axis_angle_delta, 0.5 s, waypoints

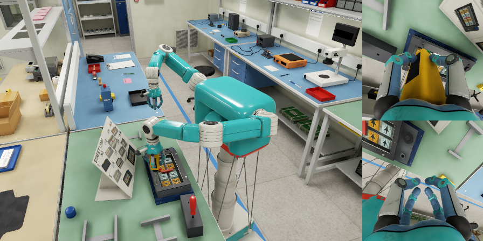R 300 -338 310, 0 0 -100, -55 -83 0, 17, tips 0 -15 123, 16 0 123, 0 15 123, -15 0 123. L 487 20 219, 0 0 -100, 80 -60 0, 35, tips 0 26 122, 24 0 122, 0 -23 122, -25 0 122. Base. Camera 871 940 1071, -43 -73 -53, -86 52 -3

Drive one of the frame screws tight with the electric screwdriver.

right position: 0.1 0.0 0.0; rotation: 0.07 1.00 -0.07 0.1; gripper: 1.7; index: 0.0 0.0 -0.1; middle: 0.0 0.0 0.0; ring: 0.0 0.0 0.0
left position: 0.0 0.1 -0.8; rotation: 0.56 0.82 -0.11 0.4; gripper: 2.1; thumb: 0.0 -2.9 -1.8; index: -4.1 -0.2 -3.2; middle: -0.1 3.9 -2.9; ring: 4.1 -0.2 -2.9
base: 0.0 0.0 0.0
